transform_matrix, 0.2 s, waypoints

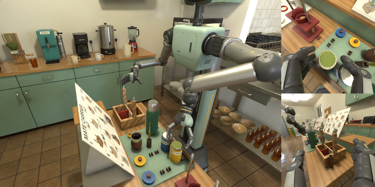R 448 -197 188, 50 87 -3, 87 -50 -1, 126, tips 0 -75 145, 23 74 147, 0 74 147, -23 74 147. L 464 411 122, 53 37 -76, 58 -82 0, 67, tips 0 43 145, 23 -42 146, 0 -41 146, -23 -42 146. Base. Camera 851 810 682, -38 -79 -48, -90 43 0
right matrix: 0.021 0.866 0.500 0.448 0.024 -0.500 0.866 -0.197 0.999 -0.006 -0.031 0.188; gripper: 0.126; thumb: 0.000 -0.075 0.145; index: 0.023 0.074 0.147; middle: 0.000 0.074 0.147; ring: -0.023 0.074 0.147
left matrix: 0.622 0.579 0.526 0.464 0.444 -0.815 0.372 0.411 0.644 0.003 -0.765 0.122; gripper: 0.067; thumb: 0.000 0.043 0.145; index: 0.023 -0.042 0.146; middle: 0.000 -0.041 0.146; ring: -0.023 -0.042 0.146
base: 0.000 0.000 0.000

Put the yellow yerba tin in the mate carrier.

right matrix: 0.021 0.866 0.500 0.449 0.023 -0.500 0.866 -0.197 1.000 -0.006 -0.031 0.188
left matrix: 0.622 0.579 0.528 0.464 0.444 -0.816 0.371 0.412 0.645 0.004 -0.764 0.110; thumb: 0.000 0.044 0.145; middle: 0.000 -0.042 0.146
